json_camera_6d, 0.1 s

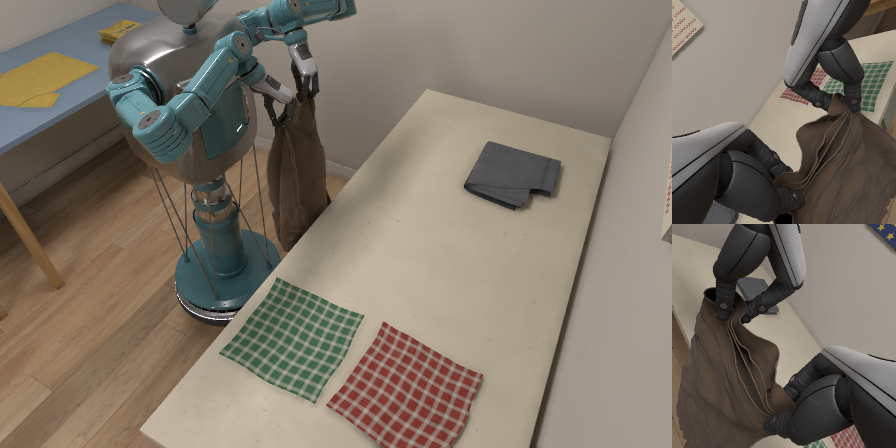R -150 -269 1279, -8 70 71, 99 14 -3, 0, tips 16 36 125, 21 52 126, 3 49 125. L -88 -358 1344, -5 67 74, -61 -61 51, 0, tips 17 -36 125, 22 -52 126, 3 -50 125. Base. Camera 1852, 0 -71 -71
{"right": {"position": [-0.150, -0.269, 1.279], "rotation": [0.125, -0.703, 0.700, 0.989, 0.143, -0.034], "gripper": 0.000, "thumb": [0.016, 0.036, 0.125], "index": [0.021, 0.052, 0.126], "middle": [0.003, 0.049, 0.125]}, "left": {"position": [-0.088, -0.358, 1.344], "rotation": [-0.789, 0.427, -0.441, -0.612, -0.607, 0.507], "gripper": 0.000, "thumb": [0.017, -0.036, 0.125], "index": [0.022, -0.052, 0.126], "middle": [0.003, -0.050, 0.125]}, "base": [0.000, 0.000, 0.000]}

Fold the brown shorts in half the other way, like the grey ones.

{"right": {"position": [-0.149, -0.243, 1.301], "rotation": [0.142, -0.701, 0.699, 0.987, 0.154, -0.046], "gripper": 0.000, "thumb": [0.019, 0.070, 0.109], "index": [0.019, 0.030, 0.115], "middle": [0.005, 0.040, 0.119]}, "left": {"position": [-0.086, -0.335, 1.367], "rotation": [-0.784, 0.432, -0.445, -0.618, -0.605, 0.502], "gripper": 0.000, "thumb": [0.019, -0.069, 0.110], "index": [0.018, -0.028, 0.115], "middle": [0.005, -0.041, 0.119]}, "base": [0.000, 0.000, 0.000]}
